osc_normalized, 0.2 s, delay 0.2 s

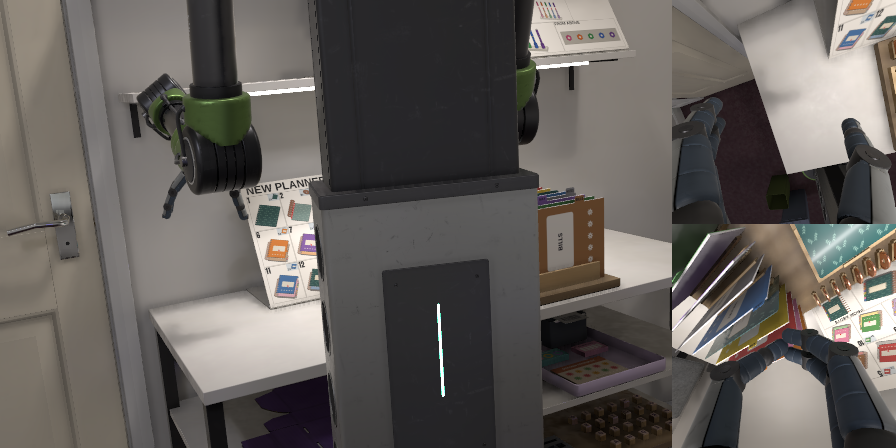R 589 -283 1063, 33 -9 -94, 26 97 0, 0, tips 0 -4 141, 12 7 143, -12 7 143. L 497 286 1042, 29 10 -95, -11 -98 -14, 126, tips 0 75 145, 12 -74 147, -12 -74 147. Base. Camera -953 198 1295, 97 -11 -21, -13 -99 -8

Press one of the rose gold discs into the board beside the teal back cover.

[0.000, 0.000, 0.000, 0.000, 0.000, 0.000, 0.80, 0.000, 0.000, 0.000, 0.000, 0.000, 0.000, 0.000, 0.000, 0.000, -0.066, 0.066, 0.141, -0.074, 0.019, 0.217, -1.00, 0.000, 0.000, 0.000, 0.000, 0.000, 0.000, 0.000, 0.000, 0.000, 0.000, 0.000, 0.000]
